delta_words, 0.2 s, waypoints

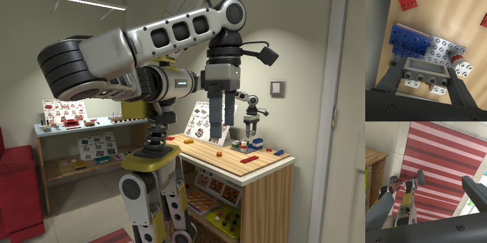R 83 91 442, 0 100 0, -40 0 -92, 110. L 418 327 1305, -1 100 -1, -73 -2 -69, 63. Base. Camera 442, 0 18 98, 100 2 0

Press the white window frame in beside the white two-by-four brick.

R right 0 L right 19 down 24 away 30 cw 6 tipright 1 close 10 B500500500
